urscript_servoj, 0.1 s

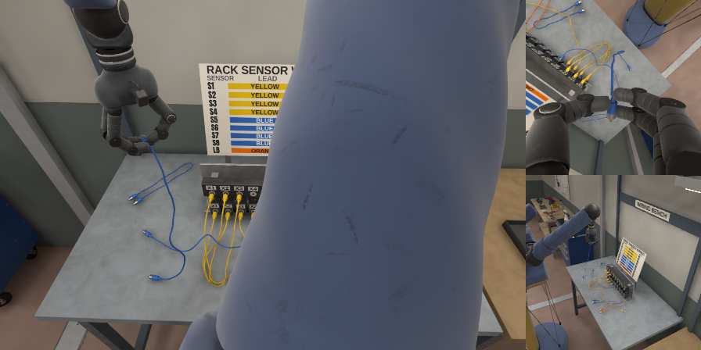R joints 130 20 -115 111 -67 33 53, 665 -14 455, -4 0 -100, -59 81 3, 4, tips 0 -15 158, 15 9 161, -15 13 161. Torso joints 838. Base. Camera 157 -264 853, 72 -1 -70, -2 -100 0
servoj([2.2657, 0.3541, -2.0127, 1.9380, -1.1718, 0.5772, 0.9189])
rq_move(248)
set_thumb([0.000, -0.015, 0.158])
set_index([0.015, 0.009, 0.161])
set_middle([-0.015, 0.013, 0.161])
set_torso([0.838])
set_base([0.000, 0.000, 0.0000])

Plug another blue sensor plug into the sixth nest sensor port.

servoj([2.2244, 0.4401, -2.0557, 1.9845, -1.1641, 0.5045, 0.9721])
rq_move(255)
set_thumb([0.000, 0.000, 0.149])
set_index([0.015, -0.005, 0.153])
set_middle([-0.015, 0.000, 0.154])
